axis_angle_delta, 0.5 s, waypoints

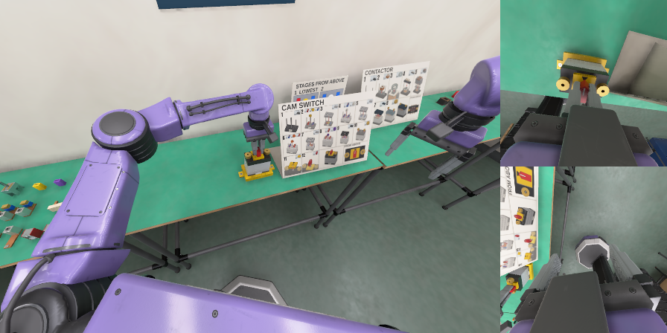R 477 -361 258, 0 0 -100, -64 -76 0, 94. L 578 58 133, 2 -1 -100, 42 -91 2, 15. Base. Camera 122 12 587, 63 10 -77, 16 -99 0

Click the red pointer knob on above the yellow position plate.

right position: 0.3 0.0 -0.1; rotation: -0.13 0.99 0.00 0.2
left position: 0.1 0.0 -1.8; rotation: 0.18 0.98 0.00 0.8; gripper: 0.0
base: 0.0 0.0 0.0
